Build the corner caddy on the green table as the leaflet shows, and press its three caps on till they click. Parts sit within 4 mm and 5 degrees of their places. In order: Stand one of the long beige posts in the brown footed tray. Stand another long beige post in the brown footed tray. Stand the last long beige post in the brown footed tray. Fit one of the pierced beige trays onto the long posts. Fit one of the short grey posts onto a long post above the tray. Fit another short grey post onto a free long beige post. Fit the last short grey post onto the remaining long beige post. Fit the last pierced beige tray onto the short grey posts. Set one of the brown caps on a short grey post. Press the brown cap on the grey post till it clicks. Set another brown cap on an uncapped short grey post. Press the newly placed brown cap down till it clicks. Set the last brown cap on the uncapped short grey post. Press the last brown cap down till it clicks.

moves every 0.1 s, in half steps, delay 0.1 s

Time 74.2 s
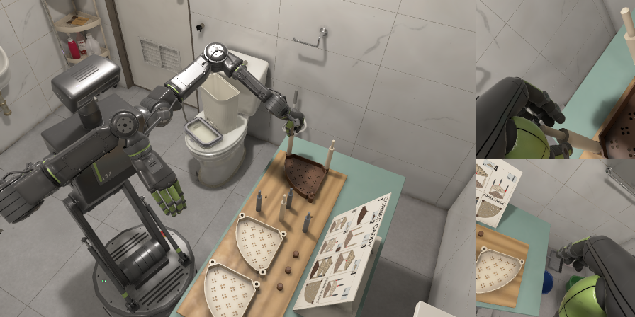C548 R459710405499600500572501431096t515488623i521606624m504606625r487607622l472604602e379683382 L563786544500600502420502440032t515478625i521432626m504429625r487434622l472433610e483716572

L497432484500522502500i500497500r500495500l501493499
L498460468500532502500t501499500
L498480452500538502500
L497486438500538502500e506504496
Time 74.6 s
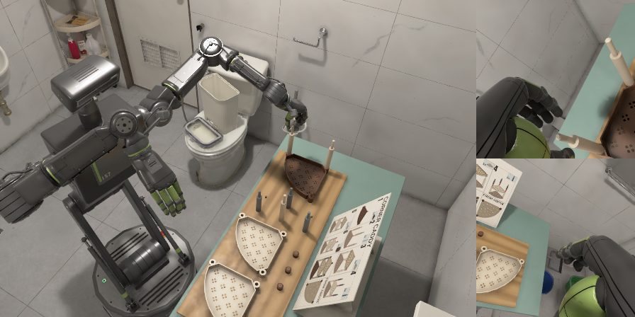C548 R459709405499600500572501431096t515488623i521606624m504606625r487607622l472604602e379683382 L563774540499600503410501455041t515481625i521425626m504425625r487425622l472424609e480711573

L495494425500538502500
L494498419500540500500
L492502415498540500500
L490504415498538500500
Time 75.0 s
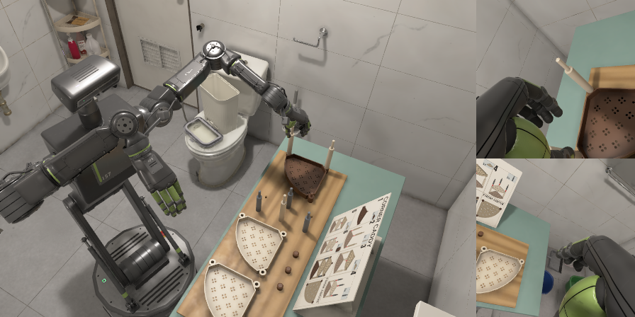C548 R459710404499600500572501431096t515488623i521606624m504606625r487607622l472604602e379683382 L562773523499600503401500483040t515480625i521425626m504425625r487425622l472423609e483714572

L490506423498534500500
L489504431500532500500e527590490
L489504435500530500500e532640476
L487508431498532500500e529644462
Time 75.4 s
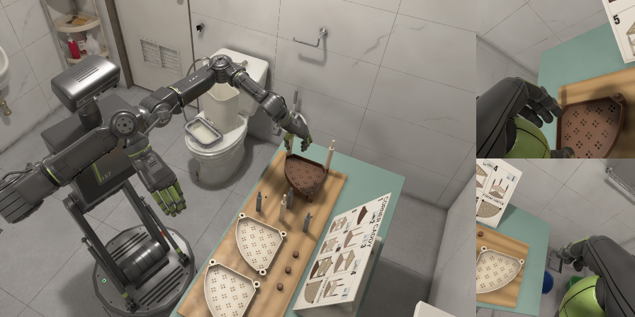C548 R459709405499600500572501431096t515488623i521606624m504606625r487607622l472604602e379682382 L560775507500600503400499509040t515480625i521425626m504425625r487425622l472423609e489728570

L486506423498536500500
L484506419498538500500
L482506416498540500500
L480508418498540500500
